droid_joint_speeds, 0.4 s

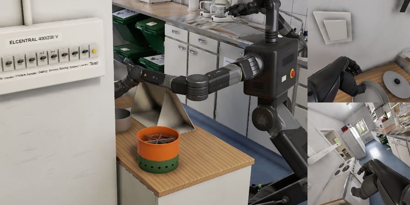R joints 32 76 19 121 -103 65 -84, 449 -346 1263, 60 73 -33, 78 -62 5, 27, tips 15 16 124, 15 73 126, 6 44 74, -10 40 66, -22 39 60. L joints 68 82 -63 84 57 -48 92, 555 596 974, 55 -26 -79, -41 -91 1, 35, tips 15 -18 124, 21 -68 126, 4 -68 125, -12 -68 122, -28 -73 109. Torso joints 263. Base. Camera -882 2123 1782, 56 -74 -37, -79 -61 1

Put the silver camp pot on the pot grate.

[0.00, 0.00, 0.00, 0.00, 0.00, 0.00, 0.00, 0.80, 0.000, 0.025, -0.001, 0.002, -0.020, -0.002, 0.000, 0.001, 0.001, 0.000, 0.002, 0.000, 0.000, 0.002, -0.004, -0.16, -0.21, -0.04, -0.32, -0.07, 0.33, -0.02, 0.72, 0.000, -0.007, 0.000, 0.000, 0.006, 0.000, 0.000, 0.009, 0.000, 0.000, 0.007, 0.000, 0.000, 0.003, 0.000, 0.000, 0.000, 0.000, 0.000]
